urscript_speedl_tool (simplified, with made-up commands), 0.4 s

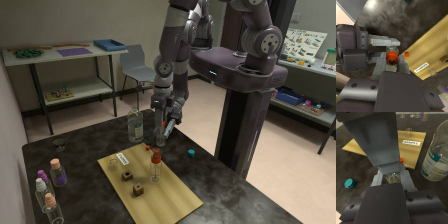R -8 482 694, -37 43 -82, -91 -1 41, 36. L -10 426 696, -1 100 0, -37 -1 -93, 28. Base. Camera 537, 2 48 88, 100 -4 0

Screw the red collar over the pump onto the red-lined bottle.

right: speedl(in_tool([0.000, 0.000, 0.001, 0.00, 0.00, 0.00]), a=5)
right: rq_move(178)
left: speedl(in_tool([0.004, 0.001, -0.022, 0.00, 0.00, 0.00]), a=5)
left: rq_move(252)
set_base([0.000, 0.000, 0.000])
